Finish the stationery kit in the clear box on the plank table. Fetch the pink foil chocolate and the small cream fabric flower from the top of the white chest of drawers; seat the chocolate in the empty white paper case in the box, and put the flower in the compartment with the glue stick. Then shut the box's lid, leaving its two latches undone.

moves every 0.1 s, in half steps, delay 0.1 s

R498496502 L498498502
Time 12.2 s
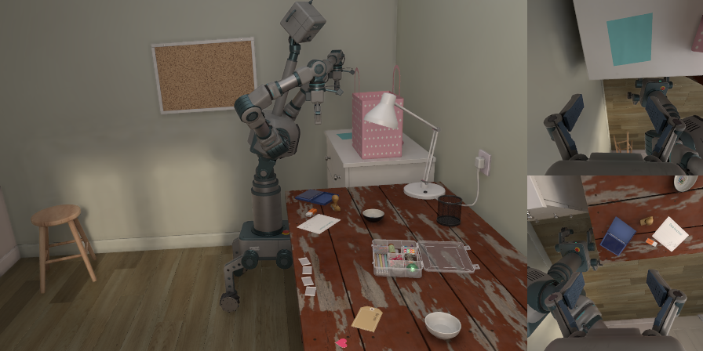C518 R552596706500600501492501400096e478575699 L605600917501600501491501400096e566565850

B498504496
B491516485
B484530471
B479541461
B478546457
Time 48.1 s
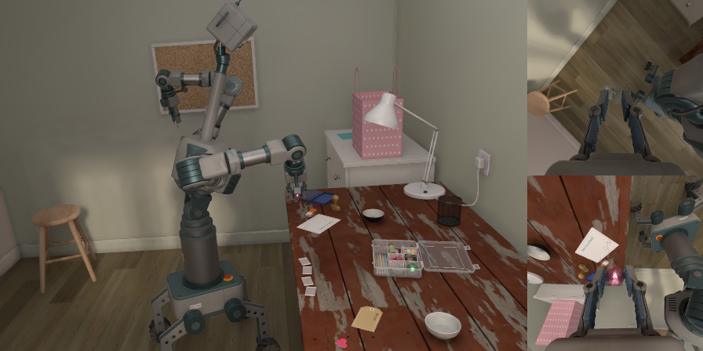C518 R521638611505589544400506499031e439598575 L387599789508595531569517429022e460561772

B506480480
B508471473
B509464466
B510458459
B512454452
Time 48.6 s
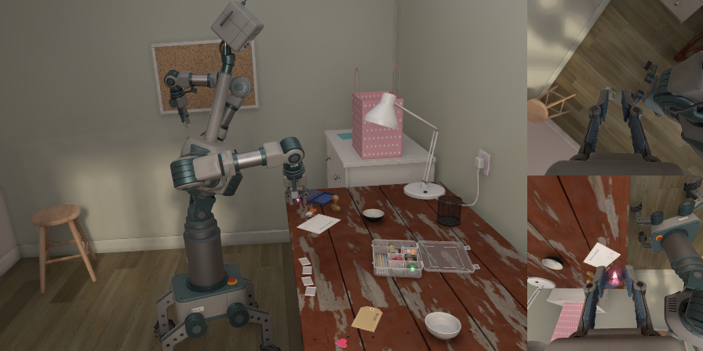C518 R521637590509590543401506509031e435599558 L405599781511595530561517423022e478561750

B513449447
B514444442
B515440438
B515437435
B515433432
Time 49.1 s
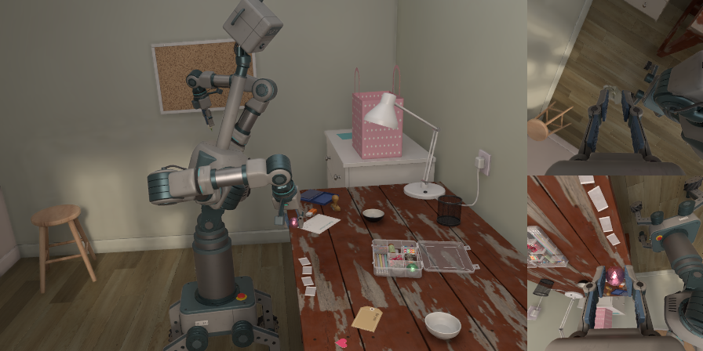C518 R511637543518590540405506530031e419599530 L439599754517595527543517412022e505561708

B516431430
B516431429
B516431430
B516432431
B515434433
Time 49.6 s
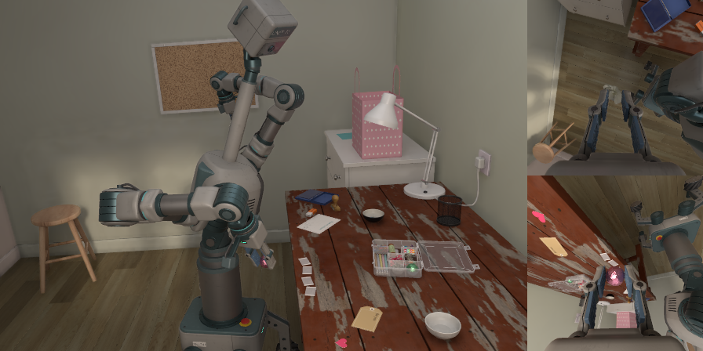C518 R486638489528590534416506554031e394599501 L471599711524595522519517403022e523561650

B515436435
B514440438
B513444442
B512449448
B512455454
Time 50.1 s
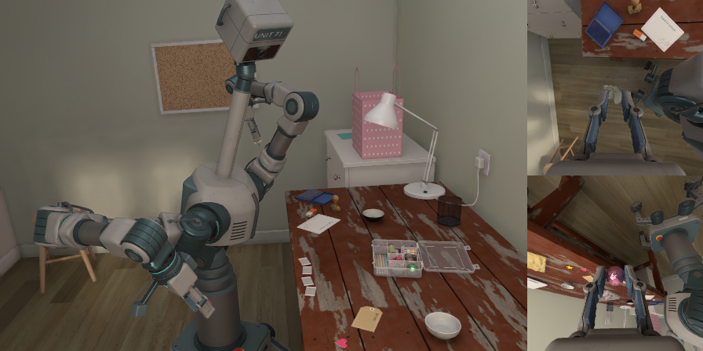C518 R451638448536589527431506572031e366599483 L489599668528595516496518402022e526561599

B510461460
B509468467
B507475474
B505482481
B503489489
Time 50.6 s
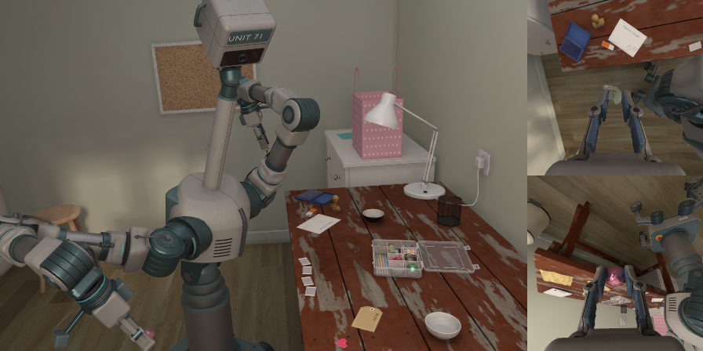C518 R429638430539589522441506580031e351599476 L495599643530595512483518403022e523561573

hold
hold
hold
hold
hold
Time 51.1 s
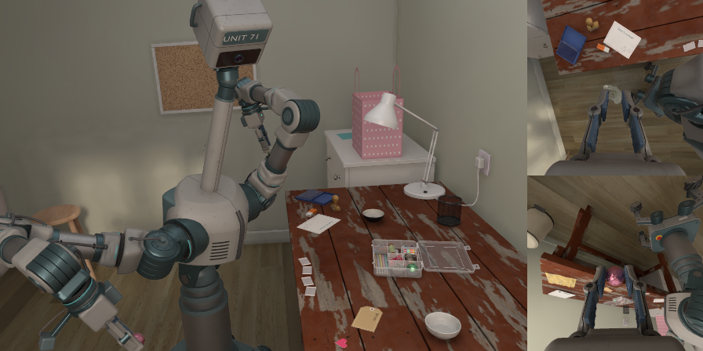C518 R427637429539590521442506581031e350599475 L496599642530595511482517403022e523561571

hold
hold
hold
hold
R512498505496494498500 L506502504498500500500
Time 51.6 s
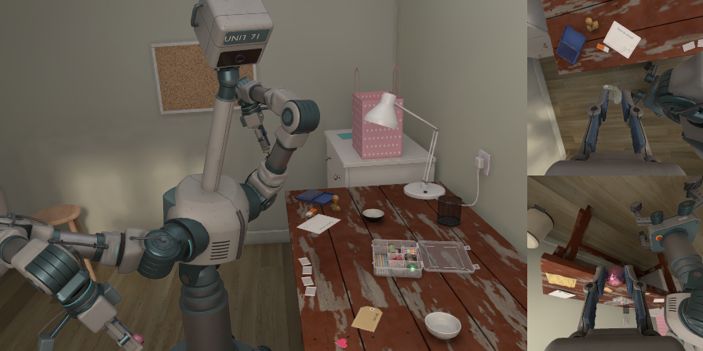C518 R427638428539590521442506581031e350599475 L496599641530595511482517403022e522561570

R531502508494488496500 L514504505
R549504509490482495500 L521506507496502502500
R563506512485476493500 L526506506494502502500
R573508515483472493500 L533508508494500502500
R577508515483468491500 L537510507492500505500
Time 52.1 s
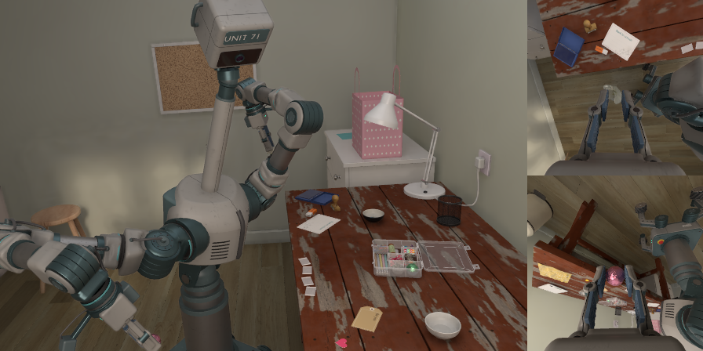C518 R439640430539590520430515570031e354602466 L501600641529595508481514403022e527563572

R581508514481468489500 L543514509490502505500
R581508514481468489500 L547514509490504505500
R579508514481468491500 L549514511490502505500
R581510514481468491500 L553514510490502503500
R581510514481468491500 L553516508490502503500e528520502
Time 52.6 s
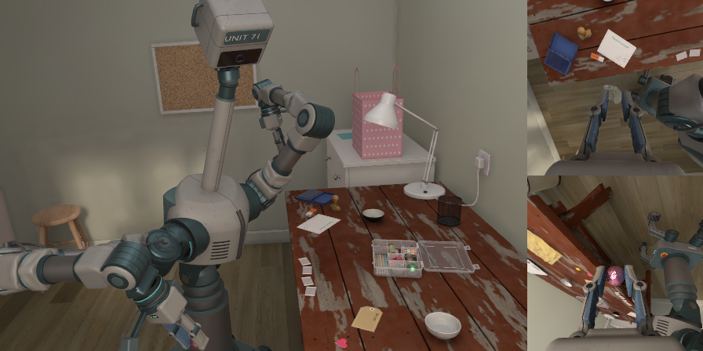C518 R461643434540590517414531541031e365611447 L514605643524597499478504402022e537567575

R581510514481466491500 L551516510492502505500
R577510513483468491500 L551514508492502505500
R577510511483470489500e621638427 L551514508490502503500
R579508512481470489500e623606449 L549514511490502503500
R581506516481468491500e620572463 L549514513490504503500e510508503
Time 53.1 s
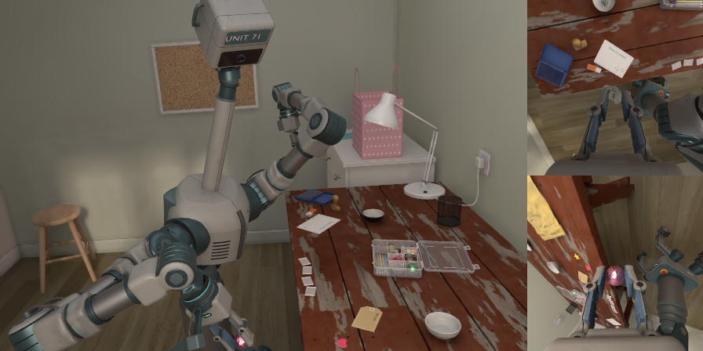C518 R483647436544589516410543509031e393640427 L528609644519598490476495403022e544572578

R581508516481468491500 L551514510490504505500e498500498
R581510516481468491500 L551514508490502505500e504504500
R581510516481468491500 L551514506490502503500e506504502
R581508516481468491500 L550514502490502503500e498498498
R578506525481468489500 L546514497492502503500e500502496
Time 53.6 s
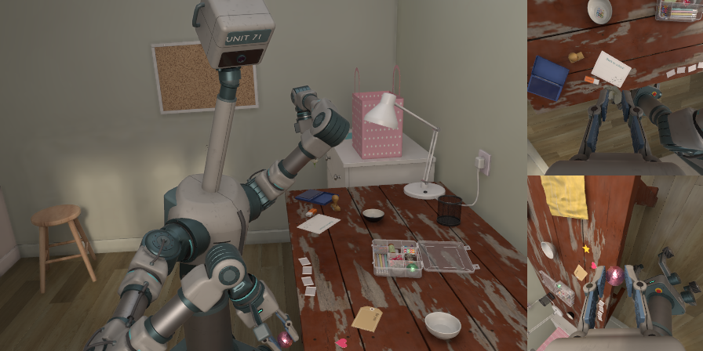C518 R508651441546588514417548471031e420650424 L544614646514597479474483405022e544572580

R575506537481468489500 L544516493492502503500e502504494
R570506553483468491500 L543516487492502503500e495500490
R567504567483468491500 L541514481492502503500e499504486
R562500580483468489500 L538514475492502503500e507514483
R560500588483468491500 L536516471492500503500e501510480
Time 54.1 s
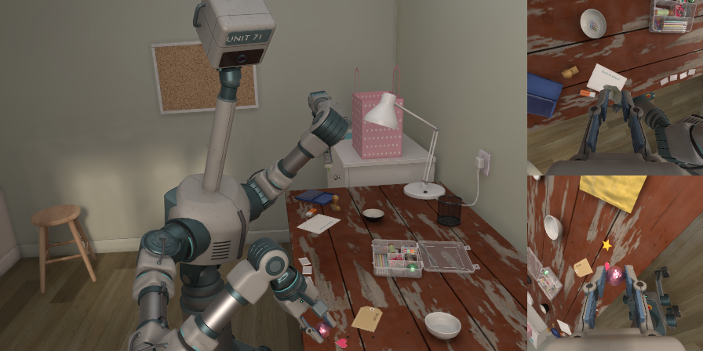C518 R527652456549586514435547440031e441653426 L556619641509596472473475407022e545573578

R560500590483470491500 L536518465492500503500e490502479
R560498590483470491500 L534516464492502503500e494504476
R560498590483468491500 L534514464492502503500e504514478
R562498590483468491500 L534516464492502503500e501510480
R560502590483468491500 L535518461492502503500e491500485
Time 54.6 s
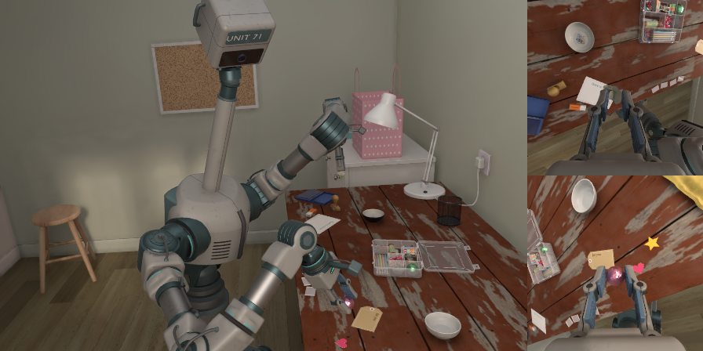C518 R545653481551585515459539417031e464652435 L566624631506594465473468409022e543574574

R560500588483468491500 L533514462492502503500e495504484
R560498590483468489500 L533514462494502500500e503514480
R560498588485468489500 L533516462494500502500e501510486
R560500588485470491500 L533516462492500503500e496500494
R560500588483470491500 L531514462492502503500e500502494
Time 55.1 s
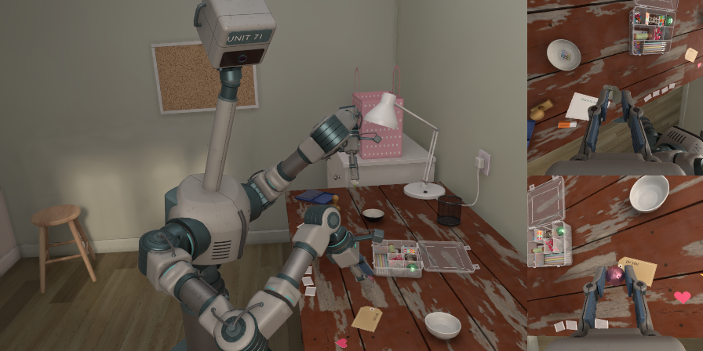C518 R562654506552583517489526404031e483648449 L576630620502591459473461412022e542575571

R560498588483468491500 L534512464492502501500
R560498588485468491500 L532514464492502503500
R562500588485468491500 L530514466494500502500e504508494
R562498586483468489500 L526512468494500500500e496494506
R556496580485472489500 L520506475494502500500e498496504
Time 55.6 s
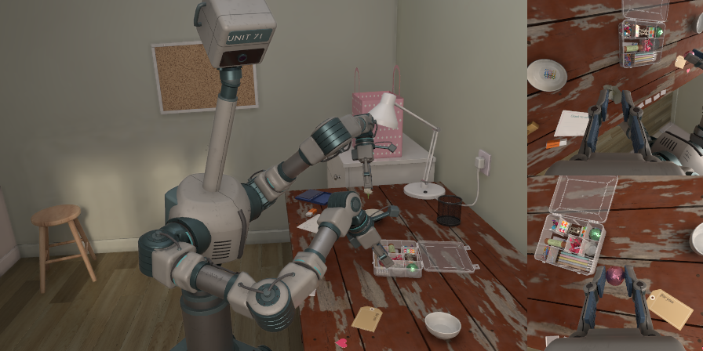C518 R577655528553583519517512402031e498641468 L585634611499589454473456415022e543575570

R549496573487474491500 L515504479e506506500
R540498557490478495500 L513504483498500500500
R529498540494486494500 L509502485498500500500
R513498519498492496500 L503498492498500500500
R502496502
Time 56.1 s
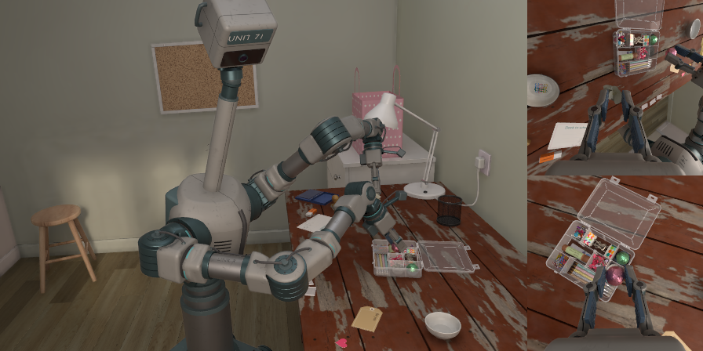C518 R589655545554582521537500407031e504636481 L589636607498587451472453416022e543576570

hold
hold
hold
hold
L496496498
R496496496 L494496496
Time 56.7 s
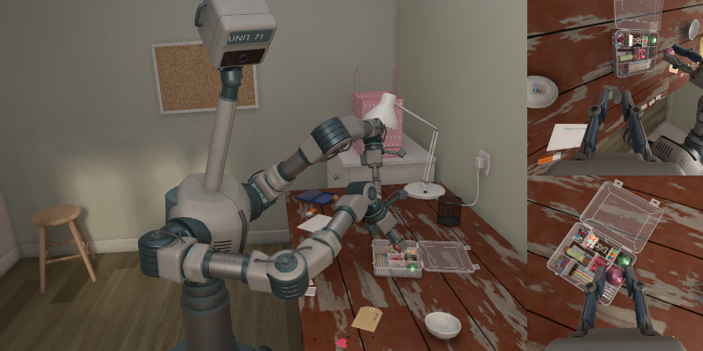C518 R589655544554582522537500407031e504636481 L589636606498587451472453416022e543576569

hold
hold
R496498500
hold
R496498500
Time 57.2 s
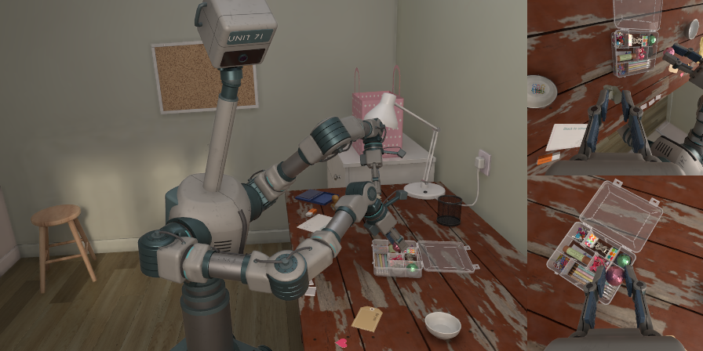C518 R589655544554581522537500407031e504636480 L589636606498587451472453416022e543576569

R498508500
R498520500
R498532500
R496540500
R496538500
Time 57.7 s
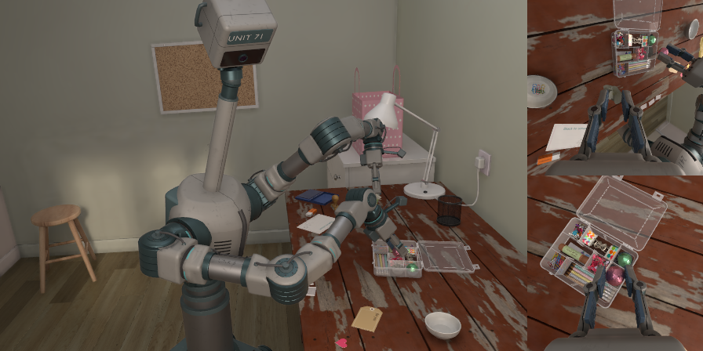C518 R589662545554582522537500407031e503640480 L589636606498587451472453416022e543576569

R498528500
R498520500
R496510500
R496502500
hold
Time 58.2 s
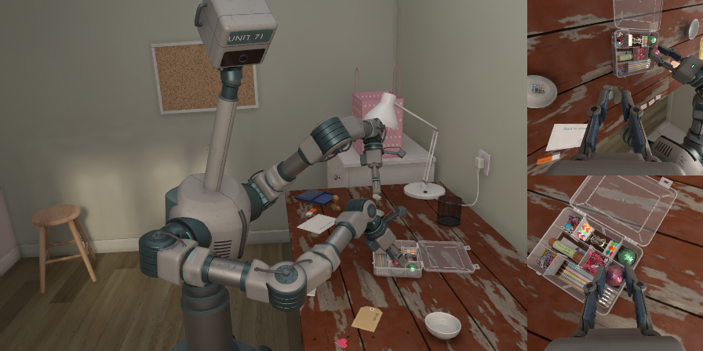C518 R589668545554581522537500407031e503643479 L589636606498587451472453416022e543576569

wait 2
R498500498
R498502498500502498500
R498504498
R498504498500500500500e500514506
R498496500500500500500e500502504
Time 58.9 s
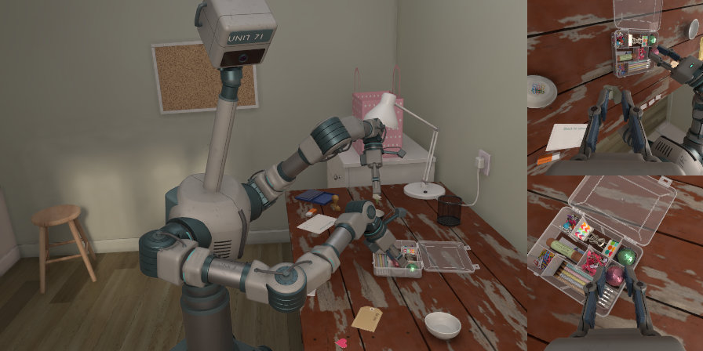C518 R589668545555581521536499407031e503645479 L589636606498587451472453416022e543576569

hold
hold
R496498498
hold
hold
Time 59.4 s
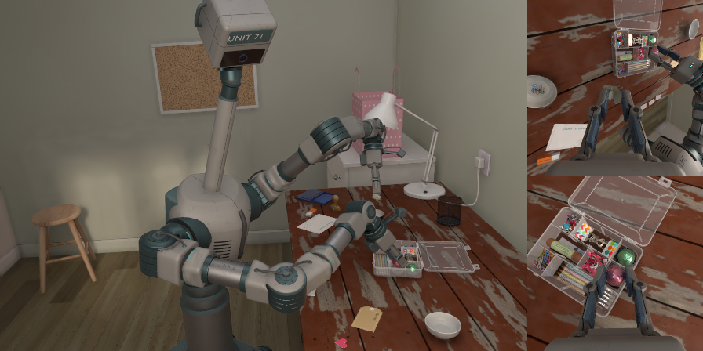C518 R589668544555581521536499407031e503644479 L589636606498587451472453416022e543576569

R496496498500500502510
R496494500500498502506
hold
R498494500500500500500
Le497490510
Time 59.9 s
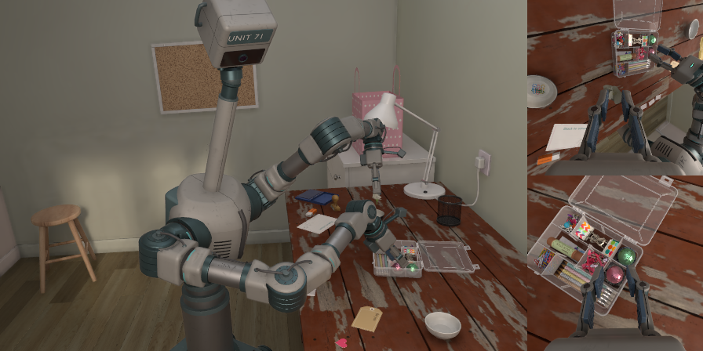C518 R589668544554582521537500407037e503643479 L589636606498587451472453416022e543576569

Le489478519
L496496498e486474523
R496490500 L499502490504500498500e488488503
R498482498 L502508478510500493500
R493470492500500498500 L505516460515498491500
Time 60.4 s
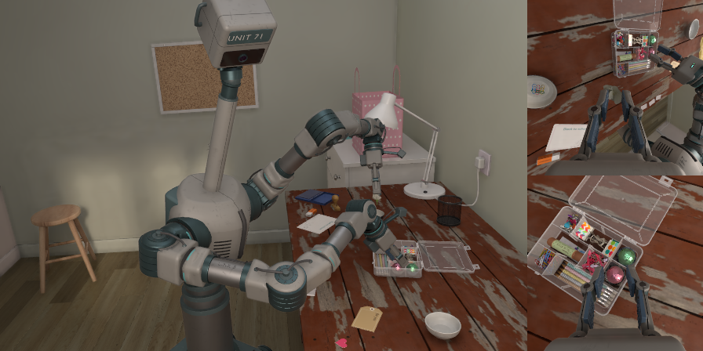C518 R589667545554582521537500407037e503642479 L589637605499588453472454416022e538571570

R487462485 L506524447519498489500
R476458472 L507530435523498484500
R467458460 L511534427525498482500
R458460447 L513538425527498482500e445530424
R451468437500500502500 L511538427527498482500e426472477
